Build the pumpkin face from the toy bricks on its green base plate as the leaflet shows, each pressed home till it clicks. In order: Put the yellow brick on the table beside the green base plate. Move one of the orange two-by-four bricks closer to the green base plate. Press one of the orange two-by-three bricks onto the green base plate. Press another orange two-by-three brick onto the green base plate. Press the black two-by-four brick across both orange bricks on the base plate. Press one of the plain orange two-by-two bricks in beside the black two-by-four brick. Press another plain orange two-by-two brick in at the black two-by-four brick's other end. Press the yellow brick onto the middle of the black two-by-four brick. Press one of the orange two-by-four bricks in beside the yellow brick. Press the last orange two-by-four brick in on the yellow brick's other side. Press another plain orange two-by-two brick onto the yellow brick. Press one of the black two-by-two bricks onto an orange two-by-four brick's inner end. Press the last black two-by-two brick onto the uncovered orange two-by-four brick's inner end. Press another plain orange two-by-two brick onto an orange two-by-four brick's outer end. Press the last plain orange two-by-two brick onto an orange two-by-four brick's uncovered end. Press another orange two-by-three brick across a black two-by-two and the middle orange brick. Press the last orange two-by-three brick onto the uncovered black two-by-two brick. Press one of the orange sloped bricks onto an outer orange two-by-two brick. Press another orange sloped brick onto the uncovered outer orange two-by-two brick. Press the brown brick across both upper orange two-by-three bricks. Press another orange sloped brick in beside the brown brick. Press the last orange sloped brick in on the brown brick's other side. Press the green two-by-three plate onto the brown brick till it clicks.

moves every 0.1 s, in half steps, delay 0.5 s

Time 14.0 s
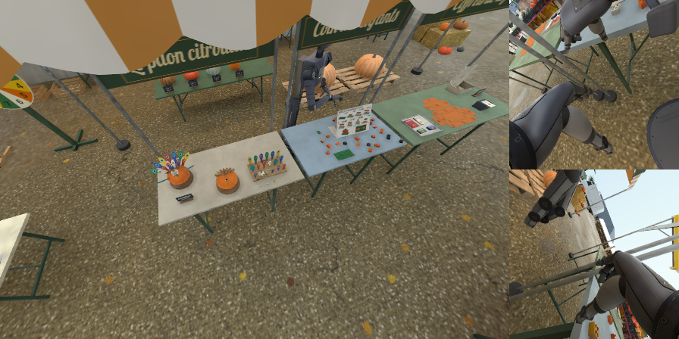C556 R761843732562577487563460567073t515488623i516605624m505547589r489544592l478548597e656809668 L729851771494600502416494553096t515512623i521394624m504394625r487393622l472396602e652778832

hold
R503500495t500504501i500491502l500501498
R516504475501500502500t500512502i500483502
R534508453502502509500t500511501i500484501l500500499
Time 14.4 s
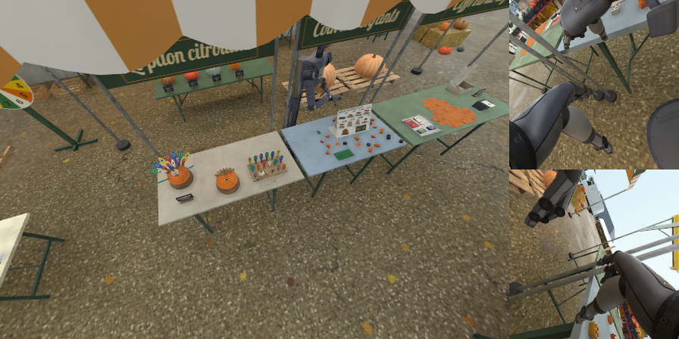C556 R761843732562577487563460567072t515488623i515605624m506543575r490541567l479538563e656809668 L729851771494600502416494553096t515512623i521394624m504394625r487393622l472396602e652778832

R546510439506506526500t500512500i500489500
R551510436508512543500t500510500i500490500
R553510435512514550500t500511500i500495500
R554510433514514551500t500510500i500496500 L500500500
R557514426516514551500t500503500i500496500
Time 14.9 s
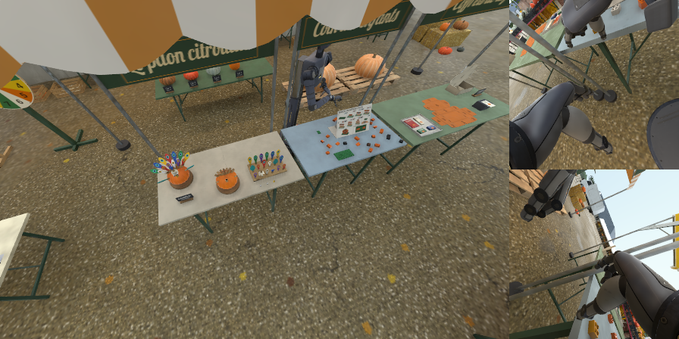C556 R763844729561578488564461566057t515496625i515592626m506544575r491540566l479539560e657808667 L729851772494600502416494553096t515512623i521394624m504394625r487393622l472396602e652778832

R558518422517512547500i500498500
R554516429516510537500t500504500i500495500
R545514443512508526500t501518498i502483497m500500497r499500497l500500498
R529508464507504514500t500500499i500499500m500500499r499500500l500500499
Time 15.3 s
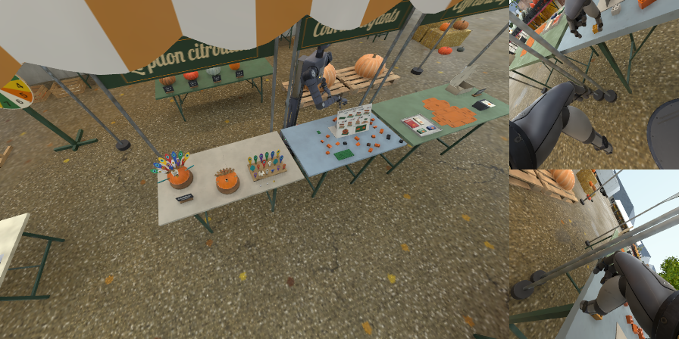C556 R774847713530595490580481557037t515511625i515582626m506544575r491540566l479539560e679792655 L729851771494600502416494553096t515512623i521394624m504394625r487393622l472396602e652778832

R515506481503502505500t499497500i499506500m500500501
R506502491i499510501l500500501
Rm500500501
hold
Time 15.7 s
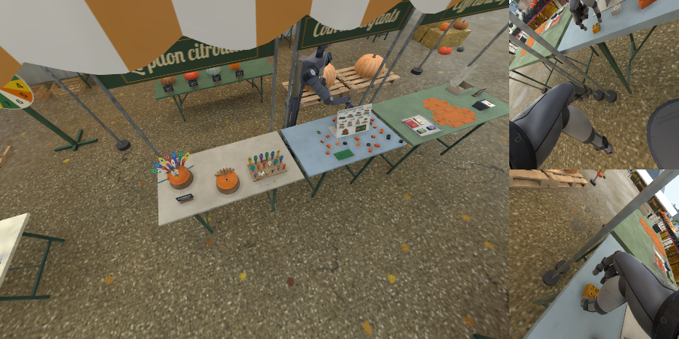C556 R784850700504600498586498551032t515514625i515577626m506544574r491540566l479539560e691781655 L729851771494600502416494553096t515512623i521394624m504394625r487393622l472396602e652778832

hold
hold
R499514498t500506500i500495500
R499528496500498500500
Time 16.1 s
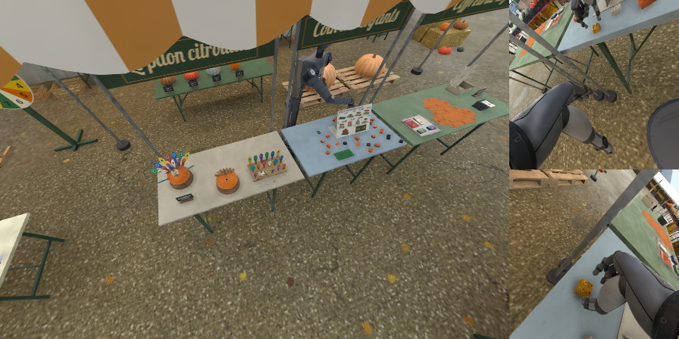C556 R787851696499600500587500549032t515514624i515579625m506544574r490540566l478539560e695779659 L729851771494600502416494553096t515512623i521394624m504394625r487393622l472396602e652778832

R500532498t500506500i500495500
R500526500t500505500i500495500
R500516502t500504500i500495500
R500506500t500504500i500495500
Rt500504500i500495500
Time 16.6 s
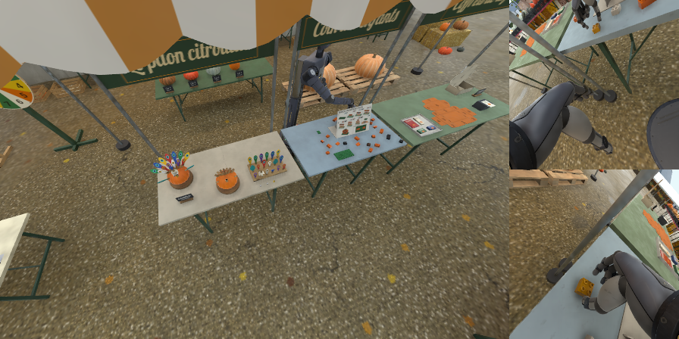C556 R787854695500600500587500550026t515518624i515575625m506543574r490540566l478539560e695780661 L729851771494600502416494553096t515512623i521394624m504394625r487393622l472396602e652778832

Rt500505500i500495500
Rt500501500i500498500
Rt502514496i502486496m500500498r500500498l501500499
Rt503527491i504473490m500500497r500500497l501500497
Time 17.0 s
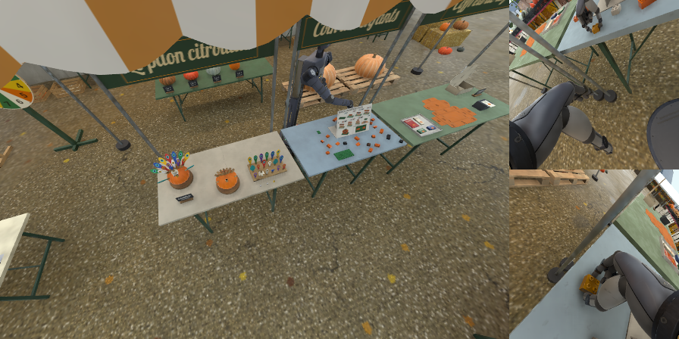C556 R787858696499600500587500550019t515523625i515570625m506543574r490540566l478539560e695782663 L729851771494600502416494553096t515512623i521394624m504394625r487393622l472396602e652778832

R499496498t504536485i506466484m500500497
R495472495m500500497r500500497l501500497
R490442489500502500500t503536485i506465484m500500497r500500497e487476445
R477412476500510500500m500500497l501500498
R460396461500516500500m500500497r500500497l500500498
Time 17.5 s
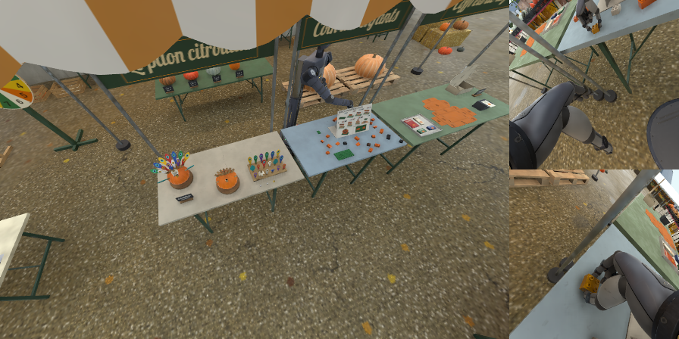C556 R787858696500600500587500550015t515526624i516567625m506543573r490540565l479539559e695782664 L729851771494600502416494553096t515512623i521394624m504394625r487393622l472396602e652778832

R447384448500522500500
R438376442502524500500t506535485m500500497r500501497l500500498
R437372437501528502500
R437372437500528502500m500500497r500501498l500501498e442444426
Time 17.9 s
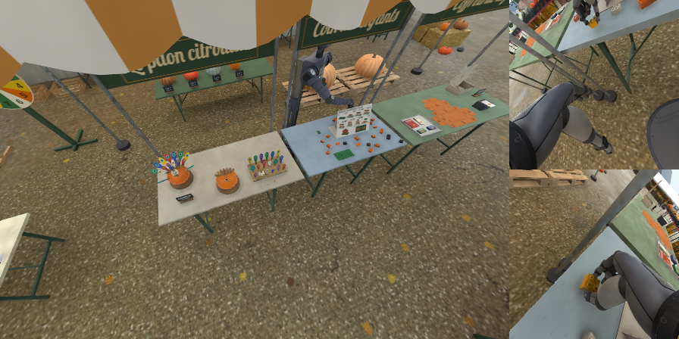C556 R784847693500600500588500547013t514527624i516567625m506544569r490540561l479539555e692778653 L729851771494600502416494553096t515512623i521394624m504394625r487393622l472396602e652778832

R438372435500530502500e444440435
R437374431501532502500e442442443
R438382419501532502500m500501499r500501499l500501499e439444448
R440390407500532502500e437444454
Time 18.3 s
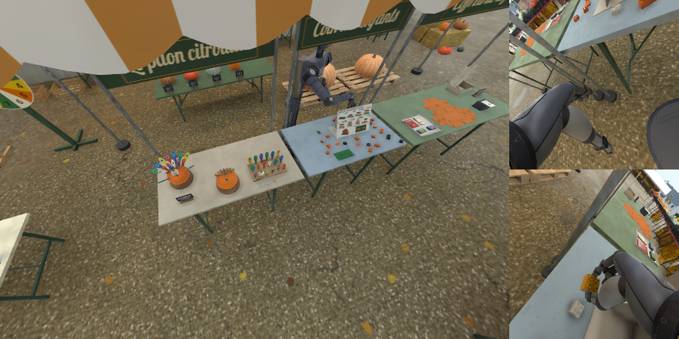C556 R772822681500600500595499531013t513527624i517567625m506544565r490541558l479539553e680769633 L729851771494600502416494553096t515512623i521394624m504394625r487393622l472396602e652778832

R446404394500532502500e435446461
R449420382501534502500t507535485r500501499l500501500e430454468
R448448368501534502500e422468475
R447480362500534502500e415478479
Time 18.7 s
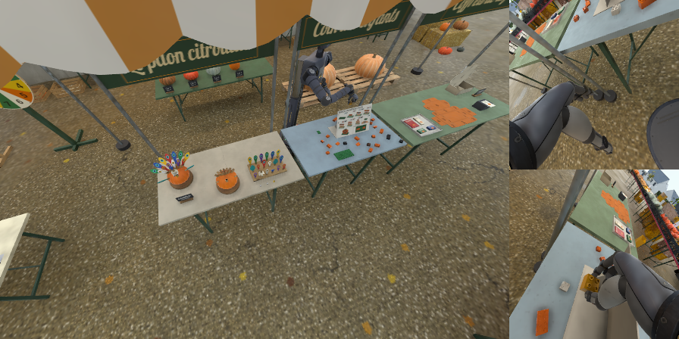C556 R759795666501600500600499509013t514527624i517567625m506544563r490541557l478541551e667757620 L729851771494600502416494553096t515512623i521394624m504394625r487393622l472396602e652778832

R447524363500534502500
R451560373500534500500
R454588384500534500500
R457600391498534500500
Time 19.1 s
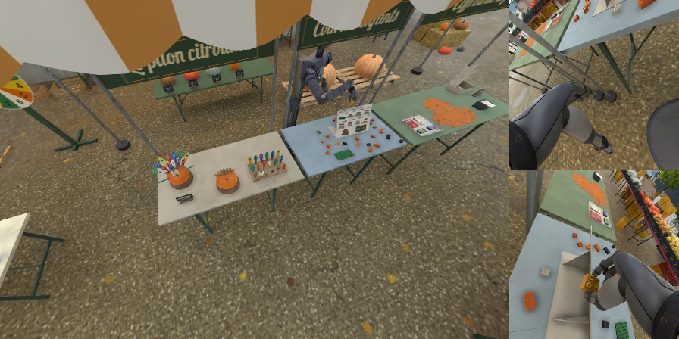C556 R749779645500600501599500487014t515527624i517567625m506545563r490542556l478542551e656749614 L729851771494600502416494553096t515512623i521394624m504394625r487393622l472396602e652778832

R458606395498532501500
R458606395500532502500
R458604395500532500500
R456604394498530500500e490522508
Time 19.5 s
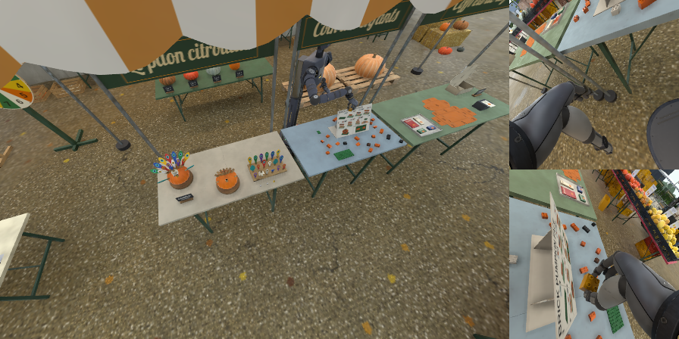C556 R737789614500600501592500460014t516527624i517567625m506545563r490543556l478542551e636749612 L729851771494600502416494553096t515512623i521394624m504394625r487393622l472396602e652778832

R456606394498528500500e500524508
R457604397498528500500e512530509
R460602402498526500500
R465598407498522500500
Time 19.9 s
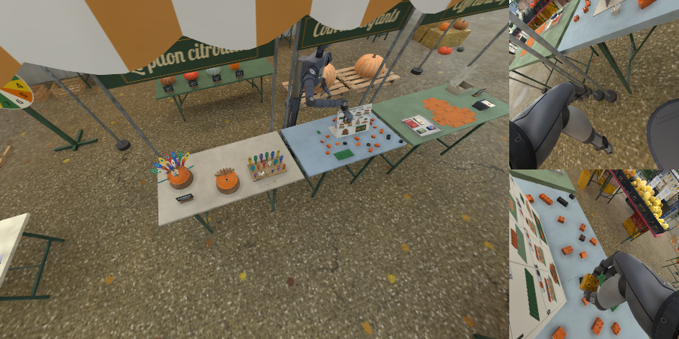C556 R730809594499600501581501442014t516527624i517567625m506545563r490543556l478542551e630754613 L729851771494600502416494553096t515512623i521394624m504394625r487393622l472396602e652778832

R470588421498518500500
R476578437498514500500
R485566461498510500500
R495554480
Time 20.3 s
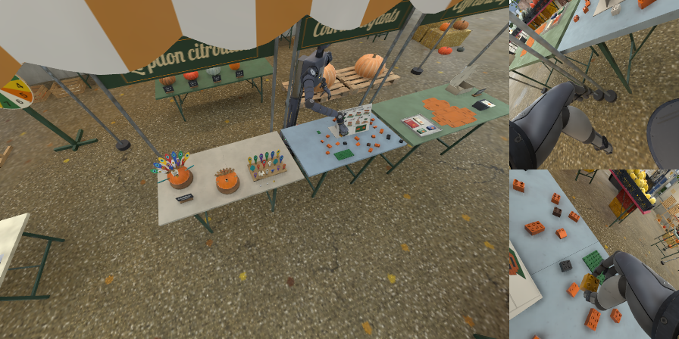C556 R720831572499600501568501426014t516527624i517567625m506545563r490543556l478542551e630760615 L729851771494600502416494553096t515512623i521394624m504394625r487393622l472396602e652778832

R502540492
R502530499500500500500
R502520500
R502512500
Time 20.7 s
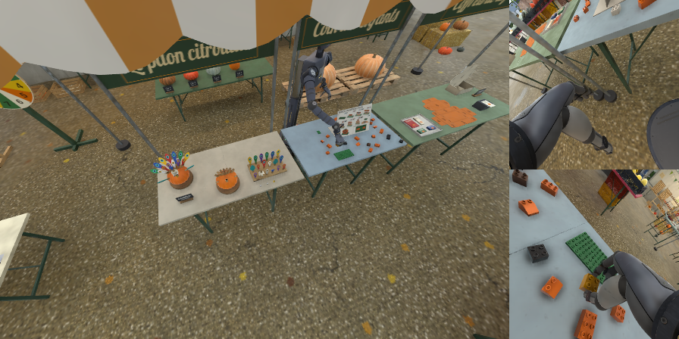C556 R714849556499600501558501419014t516527624i517567625m506545563r490543556l478542551e638768618 L729851771494600502416494553096t515512623i521394624m504394625r487393622l472396602e652778832

hold
R502502500
hold
hold
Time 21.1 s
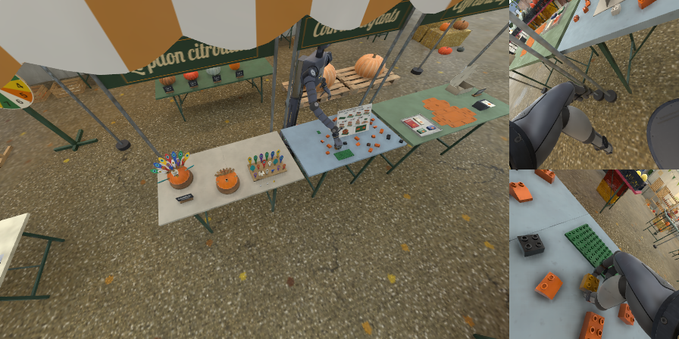C556 R713858555500600501557501418014t516527624i517567625m506545563r490543556l478542551e646773621 L729851771494600502416494553096t515512623i521394624m504394625r487393622l472396602e652778832

R502500500t504527490i503473489
R500498500t501510498i500490498
R500496500t500499500i501501500
R500492502t499498500i501502500
R502472507t499497500i501503500
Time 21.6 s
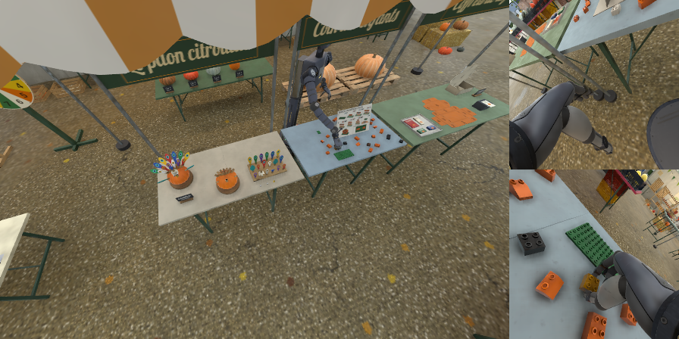C556 R713858554500600500557500418014t516527624i517567625m506545563r490543556l478542551e646773621 L729851771494600502416494553096t515512623i521394624m504394625r487393622l472396602e652778832

R504448516t500497500i501503500
R512424536t499489500i500511500m500499505r500500503l501498502e446460476
R519412558t499491500i499509500m500498507r500499504l500499503e444456478
R525404576500498500500m500499507r500498507l501498505e449458481
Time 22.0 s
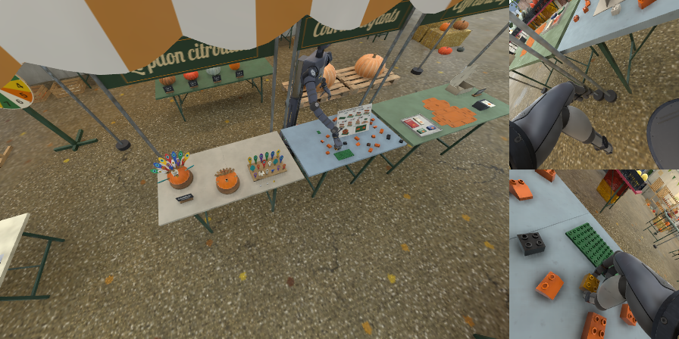C556 R714858554500600500557501418017t516525625i516569626m506545563r490543556l478542551e646773621 L729851771494600502416494553096t515512623i521394624m504394625r487393622l472396602e652778832

R530400588i499501500m500500506r500499504l500499503
R531398590502498500500r500500504l501498503
R531398590502498500500m500501503r500500502l501499503
R530400590r500500502
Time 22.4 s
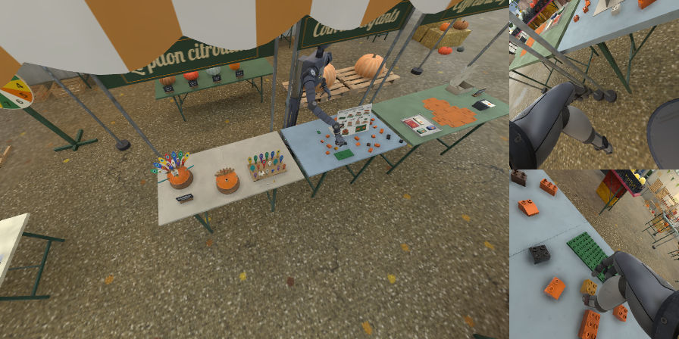C556 R715846560500600500557500418028t515518625i516576626m506544566r490542557l478541552e638768618 L729851771494600502416494553096t515512623i521394624m504394625r487393622l472396602e652778832

R530400590502496500500m500500501r500500502
R531400592l500500501
R531400592r500499501e531474491
R533400592501498502500
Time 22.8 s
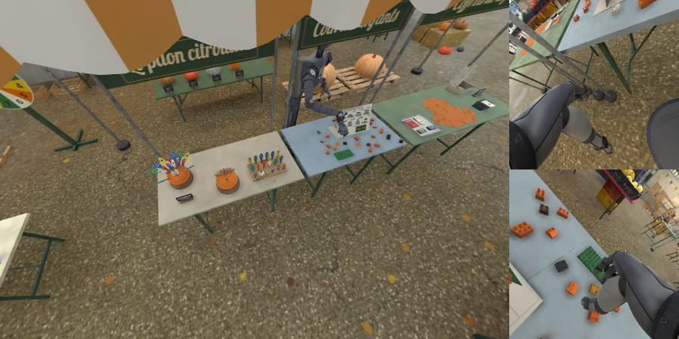C556 R721824578500600499558499419033t515514625i515579626m506543573r490541563l479539557e630760615 L729851771494600502416494553096t515512623i521394624m504394625r487393622l472396602e652778832

R533400592501496502500l500501501
R530408598
R525420607502496500500
R518446620e569488505
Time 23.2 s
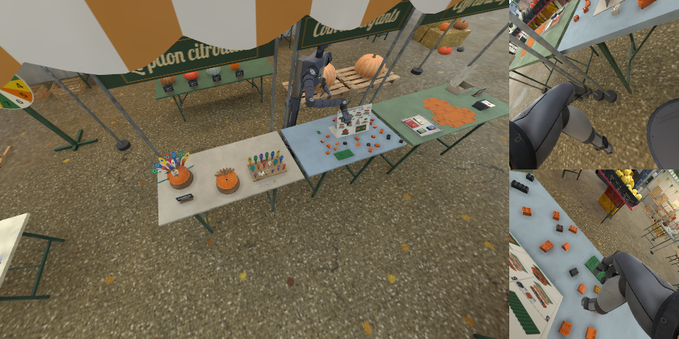C556 R728801599501600500559499419033t515514625i515579626m506544574r490541566l479538559e632754613 L729851771494600502416494553096t515512623i521394624m504394625r487393622l472396602e652778832

R509476630502496500500e571498511
R501512630e566516516
R494542624500496502500
R493572612
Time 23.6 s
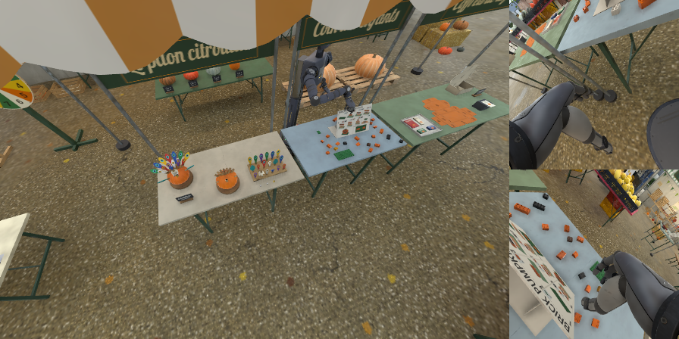C556 R734781620500600500561500421033t515514625i515579626m506543574r490540566l479539560e644751612 L729851771494600502416494553096t515512623i521394624m504394625r487393622l472396602e652778832

R499592597502498500500
R506610576502498500500
R511622554502496500500e515560532
R516630535500496500500e504554528
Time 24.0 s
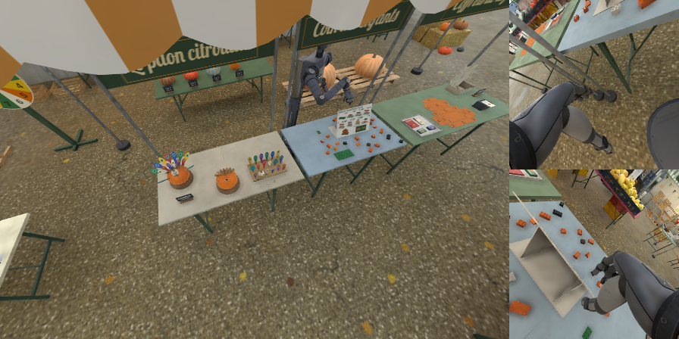C556 R734781644500600500562500422033t515514625i515579626m506543574r490540566l479539560e654751614 L729851771494600502416494553096t515512623i521394624m504394625r487393622l472396602e652778832

R519632523e499554529
R520632519500498500500e498556533
R519626517500498500500e500550533
R517614514500498498500e501542531
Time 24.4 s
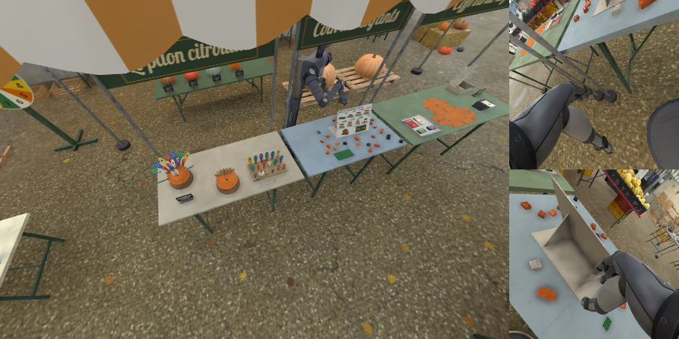C556 R734801663500600500564500423033t515514625i515579626m506543574r490540566l479539560e664763622 L729851771494600502416494553096t515512623i521394624m504394625r487393622l472396602e652778832

R514598510500498498500e502536527
R509578504e501528523
R505558503
R502532500
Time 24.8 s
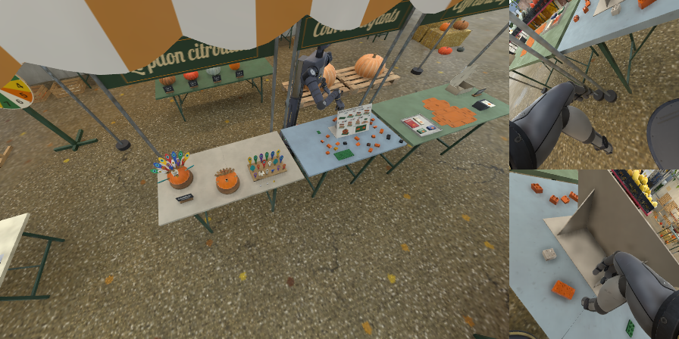C556 R738829668499600500565501424033t515514625i515579626m506543574r490540566l479539560e665775628 L729851771494600502416494553096t515512623i521394624m504394625r487393622l472396602e652778832

hold
hold
hold
hold
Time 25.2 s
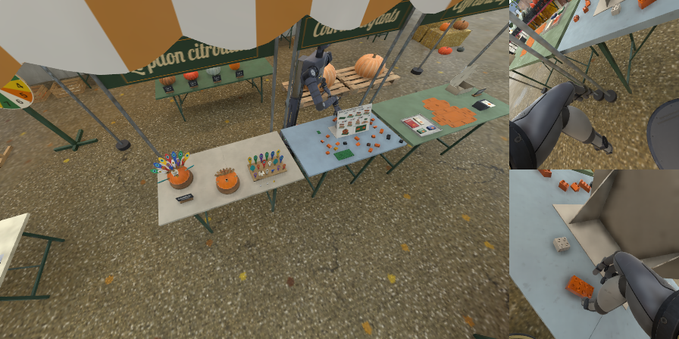C556 R741850670499600500566500425033t515514625i515579626m506543574r490540566l479539560e666784635 L729851771494600502416494553096t515512623i521394624m504394625r487393622l472396602e652778832

R502514499t500504500i500496500
R502528500t500505500i500495500
R501532502t500505500i500495500
R500524500t500505500i500494500
R500516500t500504500i500494500
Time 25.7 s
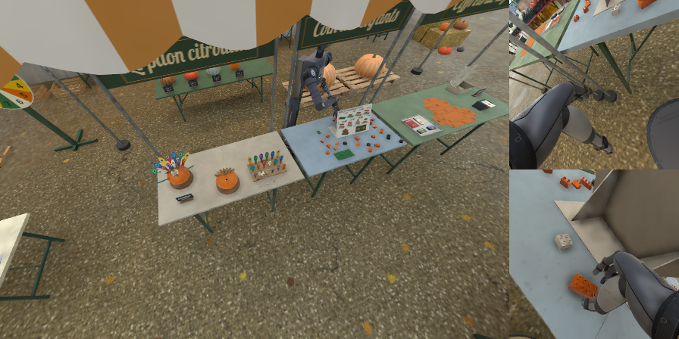C556 R741851670500600500566500425033t515514625i515579626m506543574r490540566l479539560e666785636 L729851771494600502416494553096t515512623i521394624m504394625r487393622l472396602e652778832

R500508500t500504500i500494500
Rt500504500i500494500
Rt500505500i500494500
Rt500502500i500499500
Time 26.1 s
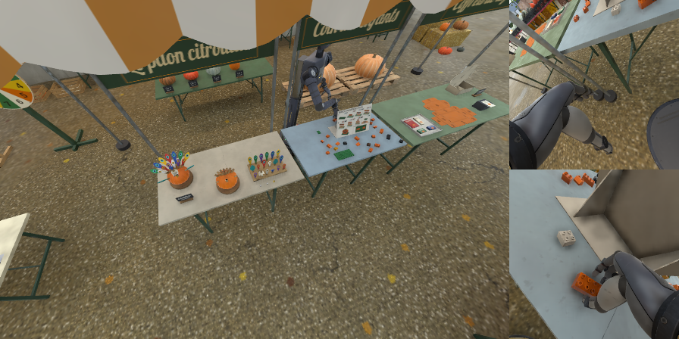C556 R741857670500600500566500425024t515519625i515573626m506543574r490540566l479539560e665787638 L729851771494600502416494553096t515512623i521394624m504394625r487393622l472396602e652778832

Rt501513497i502486496m500500499r500500499l500500499
Rt502526491i504474489m500500497r500500497l500500497
R500494500t503536485i506465483l501500497
R500470498m500500497r500500497
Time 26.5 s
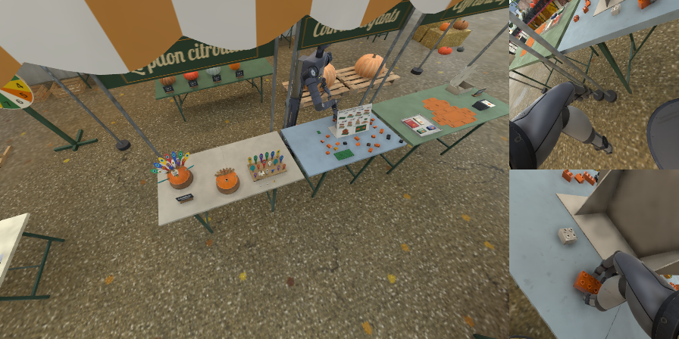C556 R741858670500600500566500425017t515523625i515567626m506543574r490540566l479539560e665787638 L729851771494600502416494553096t515512623i521394624m504394625r487393622l472396602e652778832

R503438497500498500500t504536485m500500497r500500497l501501498e506472477
R506408493500494500500t504536486i506466484m500500497l500500498e507458465
R509384490500488500500m500500497r500500497l500500498e506448460
R512362484500486500500m500500497r500500497l500500498e506438458
R513346482500484500500e509428457
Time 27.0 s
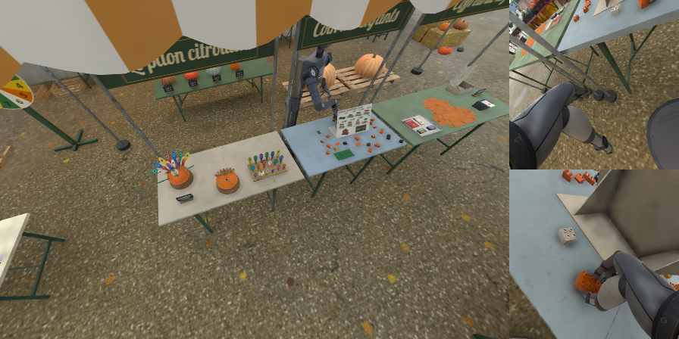C556 R741857670500600500566500425014t515525624i515565625m507544572r490540563l479539557e665787637 L729851771494600502416494553096t515512623i521394624m504394625r487393622l472396602e652778832

R513340482500482502500m500500497r499501498l500501498e512422460
R515338481500482502500e511420464
R513340470502482500500e502416466
R509348455502480500500m500501498r500501499l500501498e488418466
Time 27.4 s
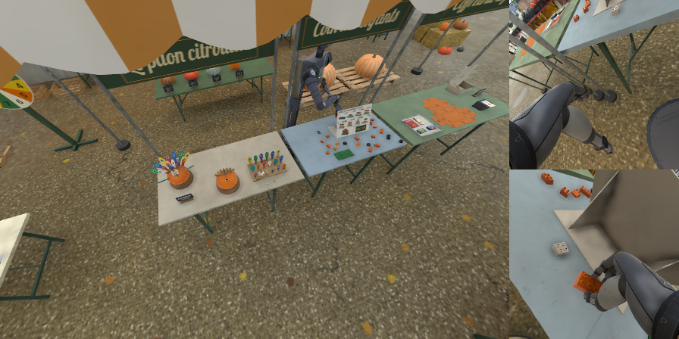C556 R743836668500600500570500429014t515525624i515565625m507544568r491540560l479540555e667776629 L729851771494600502416494553096t515512623i521394624m504394625r487393622l472396602e652778832

R500378418500480500500e452428459
R491416378500482500500
R481462349500484500500r500501499
R477494340500482500500
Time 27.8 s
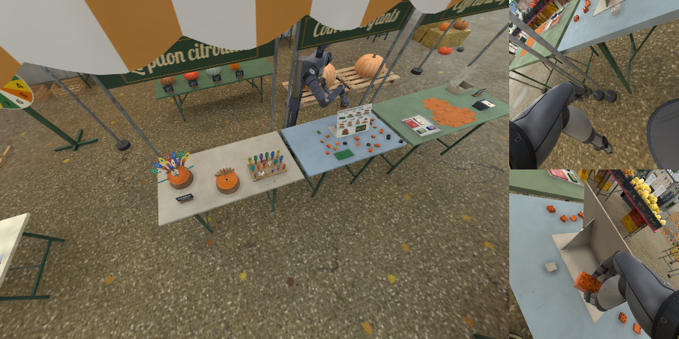C556 R746802664500600500579500438014t515525624i515565625m507544565r490541558l478541553e668759621 L729851771494600502416494553096t515512623i521394624m504394625r487393622l472396602e652778832

R474514337500482500500
R474518339500484500500
R467526342500484500500e439490495
R457536347498484500500
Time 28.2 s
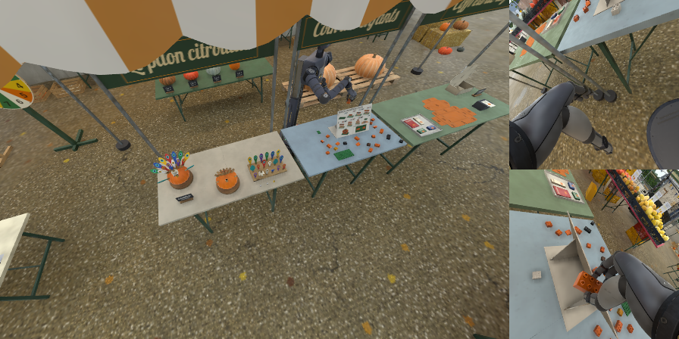C556 R745779645500600500587500450015t515525624i515565625m507545563r490541557l478542551e654747613 L729851771494600502416494553096t515512623i521394624m504394625r487393622l472396602e652778832

R438556365498486500500
R420580388498488500500
R406596413498488500500
R397606434498488500500
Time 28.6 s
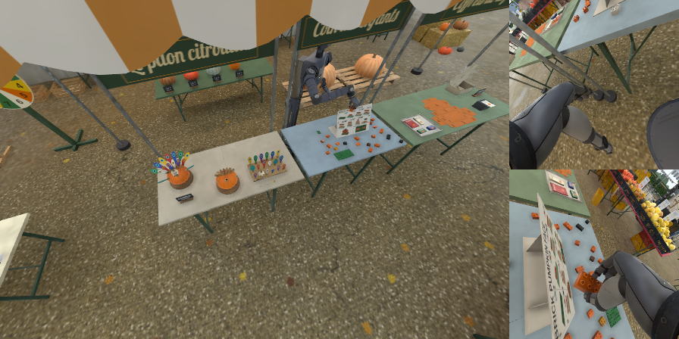C556 R740781610499600501592501461015t515525624i515565625m507545563r490542556l478542551e637746611 L729851771494600502416494553096t515512623i521394624m504394625r487393622l472396602e652778832

R394612447500490500500
R393612449500492500500
R393612449500492500500
R393612449498492500500
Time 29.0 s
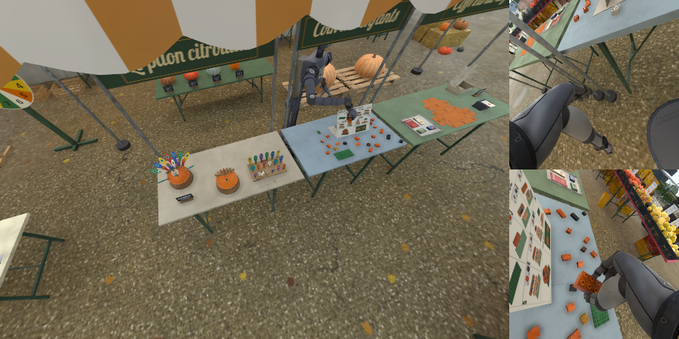C556 R729792585499600501595501469015t515525624i515565625m507545563r490542556l478542551e629748612 L729851771494600502416494553096t515512623i521394624m504394625r487393622l472396602e652778832

R400608453498494500500
R409600459500494500500
R426588467e517540508
R443578474500496500500
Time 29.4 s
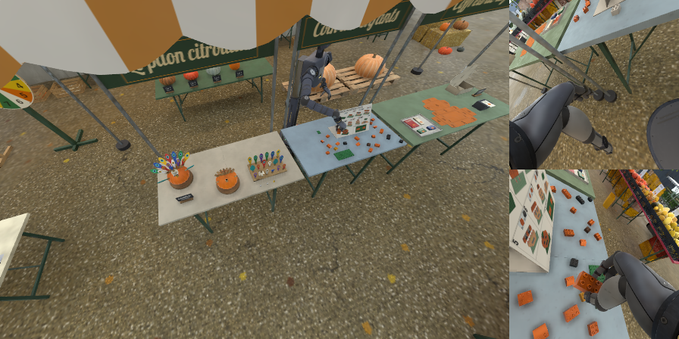C556 R704818571500600501597501477015t515525624i515565625m507545563r490542556l478542551e614753615 L729851771494600502416494553096t515512623i521394624m504394625r487393622l472396602e652778832

R464566481
R480558491
R491542496
R496530499
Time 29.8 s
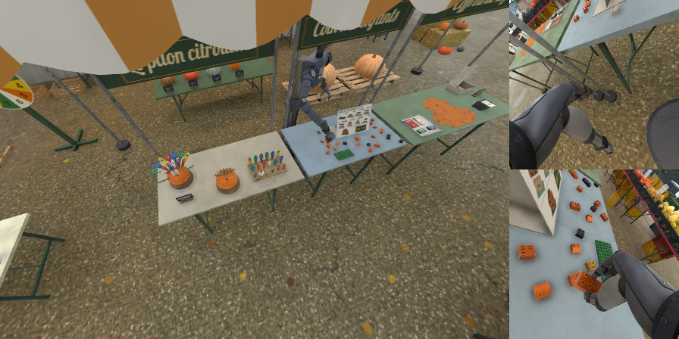C556 R683841561500600501598500481015t515525624i515565625m507545563r490542556l478542551e614762618 L729851771494600502416494553096t515512623i521394624m504394625r487393622l472396602e652778832

R500518500498500501500
R502510500
R500506502
R500502500
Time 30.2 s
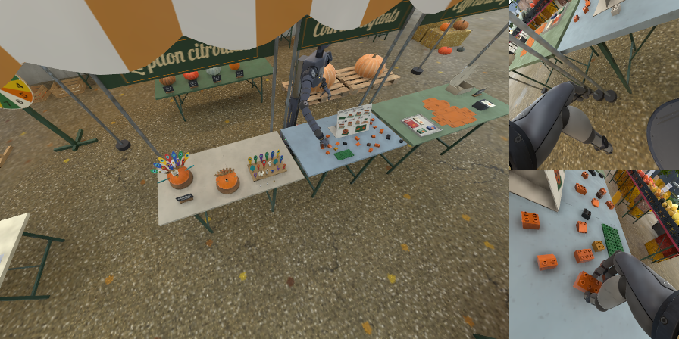C556 R676853558500600501598500482015t515525624i515565625m507545563r490542556l478542551e619768620 L729851771494600502416494553096t515512623i521394624m504394625r487393622l472396602e652778832

R500500500
hold
Rt504528491i505474490r500501500
R500498500t501510498i501491498
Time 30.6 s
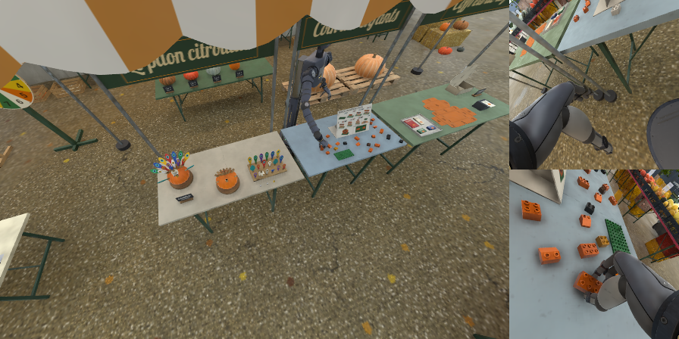C556 R676858558500600500598500482015t515525624i515565625m507545563r490542556l478542551e622772621 L729851771494600502416494553096t515512623i521394624m504394625r487393622l472396602e652778832

R500496500t500499500i497501500r500499500
R500496500t501497500i493502499r500499500
R502492500t501497500i499503500
R509474498t501496500i500503500
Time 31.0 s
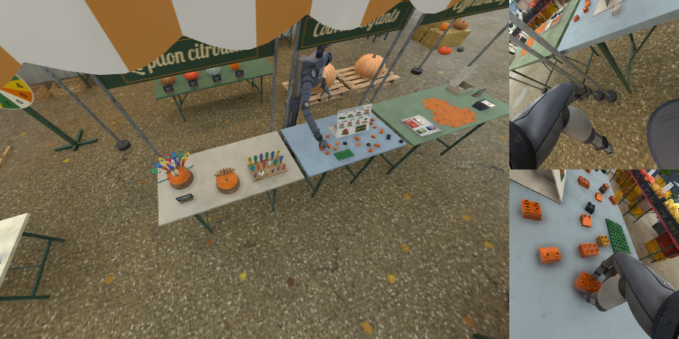C556 R676858558500600500598500482015t515525624i516565625m507545563r490542556l478542551e622772621 L729851771494600502416494553096t515512623i521394624m504394625r487393622l472396602e652778832

R521452491t501490500i500512500m500499505r500500503l500499504
R551436477t500492500i499510500m500498507r500499504l500499503
R582432469t500495500m500499508r500499507l501498505
R606432462t500499500i500502500m499500506l500500503
